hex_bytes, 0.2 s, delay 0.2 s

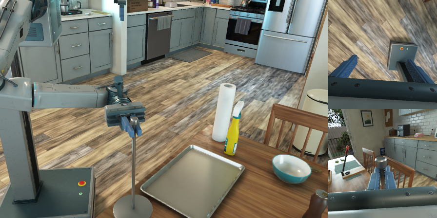R -52 383 636, 38 5 -92, -92 1 -38, 9. L -237 257 1740, 0 100 0, 17 0 -98, 110. Camera 728, 3 44 90, 100 -6 0

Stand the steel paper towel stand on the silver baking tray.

7D759D79F92E80F7DEFFF800800800800800800000
